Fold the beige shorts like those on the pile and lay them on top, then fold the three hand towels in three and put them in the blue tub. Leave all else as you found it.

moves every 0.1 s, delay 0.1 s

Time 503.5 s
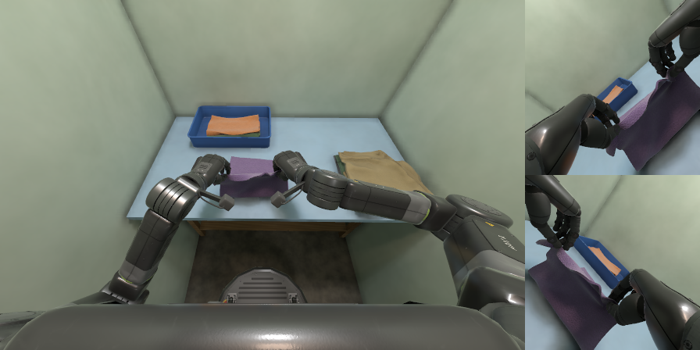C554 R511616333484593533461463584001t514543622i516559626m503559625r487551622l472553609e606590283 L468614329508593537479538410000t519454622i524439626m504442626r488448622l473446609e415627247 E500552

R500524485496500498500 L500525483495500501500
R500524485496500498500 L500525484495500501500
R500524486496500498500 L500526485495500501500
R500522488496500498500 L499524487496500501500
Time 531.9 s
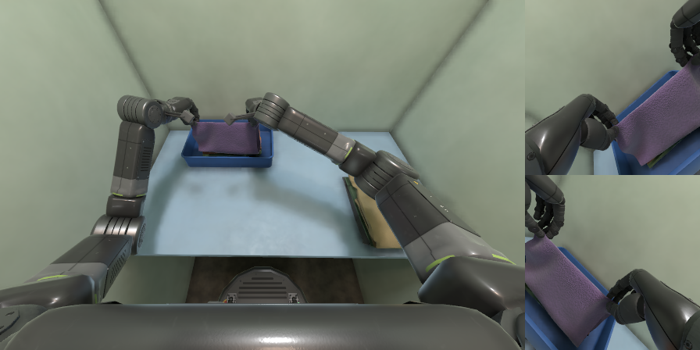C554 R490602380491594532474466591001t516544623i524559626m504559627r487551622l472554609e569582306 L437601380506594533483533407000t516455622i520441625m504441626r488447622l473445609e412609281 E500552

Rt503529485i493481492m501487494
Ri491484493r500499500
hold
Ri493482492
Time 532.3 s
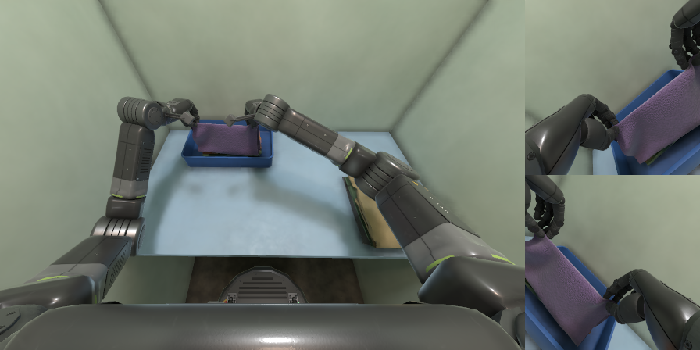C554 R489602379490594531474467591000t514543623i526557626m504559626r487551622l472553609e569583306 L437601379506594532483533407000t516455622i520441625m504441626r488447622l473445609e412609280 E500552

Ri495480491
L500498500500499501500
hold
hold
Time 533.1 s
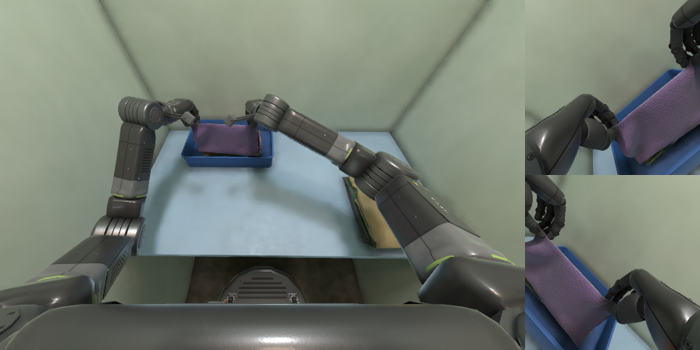C554 R489602379490594531474467591000t513544623i523558626m504559626r487550622l472553609e569583306 L437601379506594532483533407000t516455622i520441625m504441626r488447622l473445609e412609280 E500552

hold
hold
hold
hold
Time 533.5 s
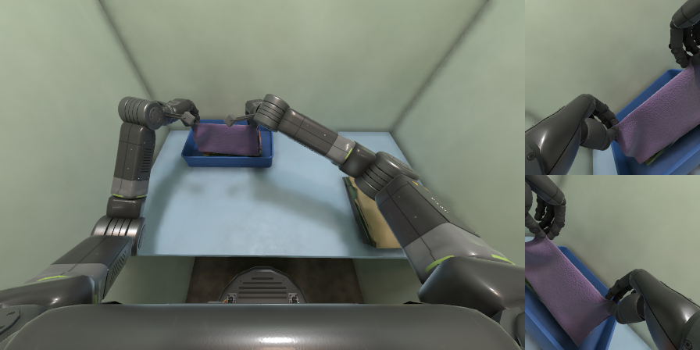C554 R489602379490594531474467591000t513544623i523558626m504559626r487550622l472553609e569583306 L437601379506594532483533407000t516455622i520441625m504441626r488447622l473445609e412609280 E500552

hold
hold
hold
hold
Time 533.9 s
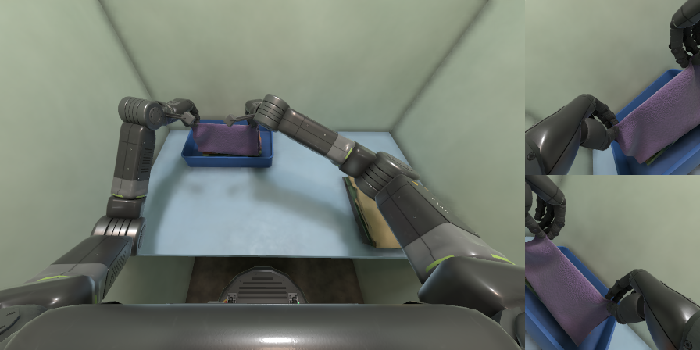C554 R489602379490594531474467591000t513544623i523558626m504559626r487550622l472553609e569583306 L437601379506594532483533407000t516455622i520441625m504441626r488447622l473445609e412609280 E500552

R502495502501500500500 L500494501
R502490504502500500500 L500489504502500500500
R502484508503500500500 L500482507503500500500
R502480510504501500500 L501478510504499500500
R502478511504501501500 L501476511504499500500
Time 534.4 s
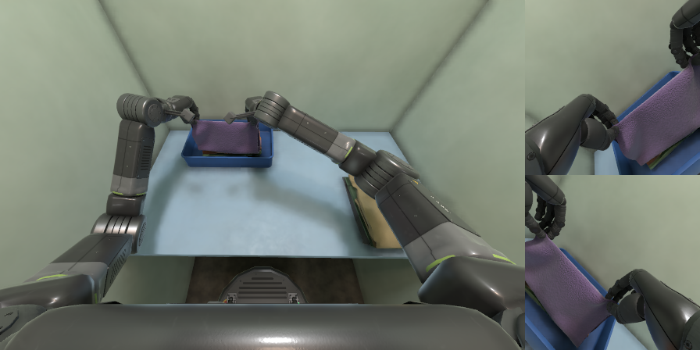C554 R489600381490594533474465590000t513544623i523558626m504559626r487550622l472553609e569582307 L437598381506594534483534408000t516455622i520441625m504441626r488447622l473445609e412608282 E500552

R502478511504500501500e499488505 L501476512504499500500
R502478512504500501500 L501477512504500500500
R502477513504500501500 L501476513504500499500
R502478513504500501500 L501477513504500499500
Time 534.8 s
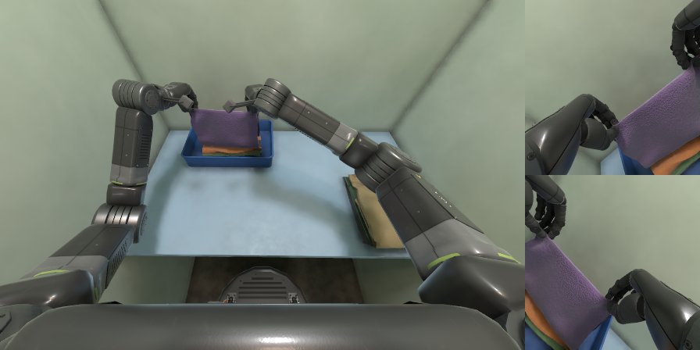C554 R489591386489592538475461588000t513544623i523558626m504559626r487550622l472553609e568577308 L437590386506592538484539409000t516455622i520441625m504441626r488447622l473445609e414603287 E500552

R502477513504500501500 L500477513
R502477514503500501500 L500477514503500500500
R502476515503500501500 L500476514504500500500
R502477515503500501500 L501477515504500500500
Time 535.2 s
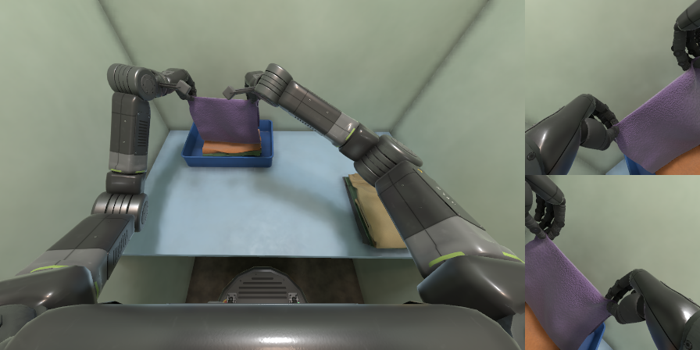C554 R489583391488590542475457587000t513544623i523558626m504559626r487550622l472553609e566573310 L437581391507591542484543411000t516455622i520441625m504441626r488447622l473445609e415598292 E500552

R502477515504500501500 L501478515503500499500
R502479516504500501500 L501479516503500499500
R502480517504500501500 L501480516504500500500
R502481517503500501500 L501481517504500500500
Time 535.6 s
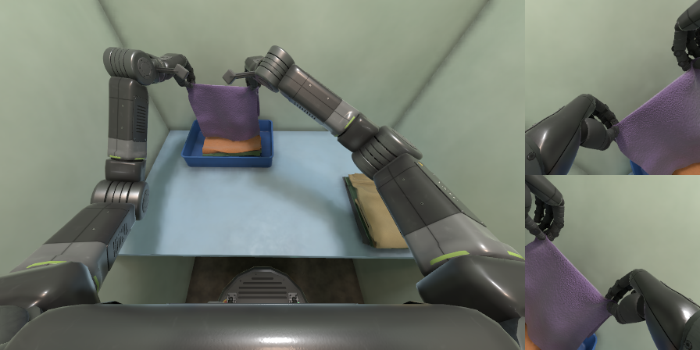C554 R489576398487588545476453585000t513544623i523558626m504559626r487550622l472553609e564569311 L437574398508589545485546413000t516455622i520441625m504441626r488447622l473445609e417592297 E500552

R501482517503500501500 L500482518504499500500
R502484519504500501500 L500484519504499499500
R502486520504500501500e489486503 L501485520504500499500
R502487519504500501500 L501487519
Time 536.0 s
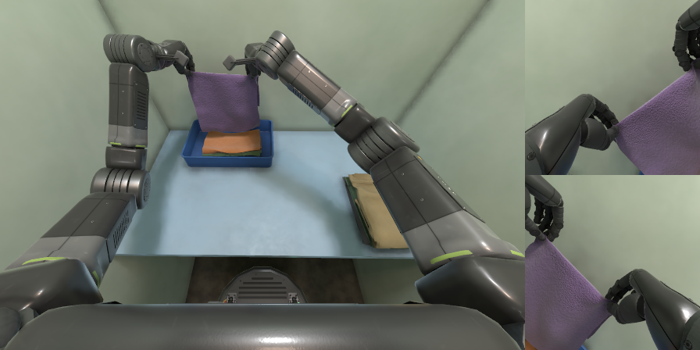C554 R489570405486586548476450583000t513544623i523558626m504559627r487550622l472553609e560565312 L437568405508586550485550415000t516455621i520441625m504441626r488447622l473445609e419587301 E500552

R502489517 L501489517503500500500
R502492513502500501500 L500492513
R502493509502501501500 L501494509
R501496504 L501496504502500500500
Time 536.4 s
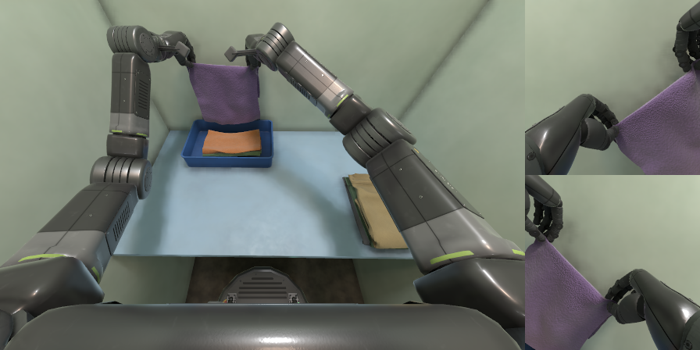C554 R489566412485585551476447581000t513544623i523558626m504559627r487550622l472553609e556560313 L437564412509585552485553416000t516455621i520441625m504441626r488447622l473445609e421581304 E500552

R502497501
R502497499501500500500
hold
hold
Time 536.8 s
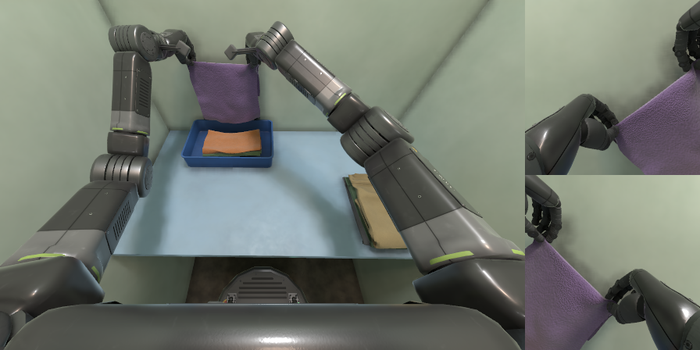C554 R489566414485584552477446581000t513544623i523558626m504559627r487550622l472553609e555560313 L437564414509584553485554417000t516455621i520441625m504441626r488447622l473445609e422580304 E500552

hold
hold
hold
hold
